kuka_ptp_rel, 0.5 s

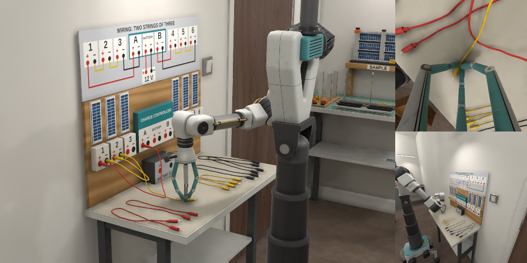R joints 34 27 -72 107 40 -93 125, 428 -45 812, 0 0 -100, 58 -82 -1, 4, tips 0 -13 199, 4 2 198, -6 5 200. Torso joints 514. Base. Camera -625 1631 1631, 49 -83 -27, -86 -51 0

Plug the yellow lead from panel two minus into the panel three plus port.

PTP_REL {A1 2.27, A2 0.92, A3 0.63, A4 4.17, A5 2.77, A6 -3.43, A7 1.02}
GRIP(0.0)
SET_torso({t1 -1.1})
